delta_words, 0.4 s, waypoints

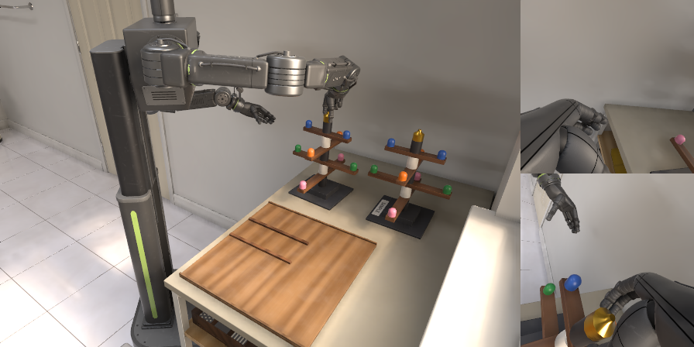R 231 439 1178, -1 100 -1, -2 1 100, 40, tips 12 12 104, 20 65 105, 5 66 106, -8 34 55, -18 33 49. L 23 543 1415, 64 51 -57, -58 -16 -80, 81, tips 13 10 103, 18 -89 104, 3 -90 105, -11 -90 102, -24 -88 86. Base. Camera 742, 0 49 87, 100 1 0

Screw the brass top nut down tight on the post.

R left 2 away 2 tipaway 1 ccw 5 close 1t500500500i500501500m500501500r500500500l500500501 L left 1 away 1 tipaway 0 B500500500
